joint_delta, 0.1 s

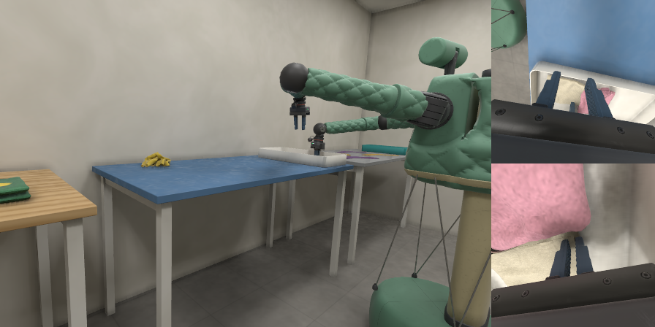R joints 87 40 -96 101 88 -79 -119, 787 -132 819, 0 7 -100, 0 -100 -7, 10. L joints 107 49 -98 111 -75 83 -29, 725 177 1033, 0 -14 -99, 100 1 0, 39. Torso joints 581. Base. Camera -240 1547 1040, 71 -69 -14, -69 -72 4

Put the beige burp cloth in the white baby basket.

R500497499499500497502499 B500500500
